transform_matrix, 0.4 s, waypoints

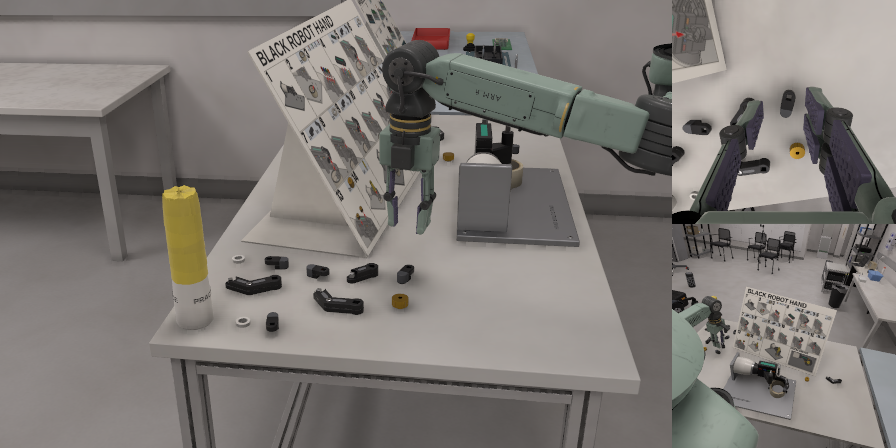R 570 391 102, 1 -1 -100, -99 -15 -1, 38. Base. Camera 102 1392 609, 47 -77 -43, -86 -51 -2
matrix: 0.148 -0.989 0.007 0.570 -0.989 -0.148 -0.010 0.391 0.011 -0.006 -1.000 0.102; gripper: 0.038
base: 0.000 0.000 0.000

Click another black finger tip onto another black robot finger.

matrix: -0.057 -0.998 0.001 0.562 -0.998 0.057 0.005 0.418 -0.005 -0.001 -1.000 0.094
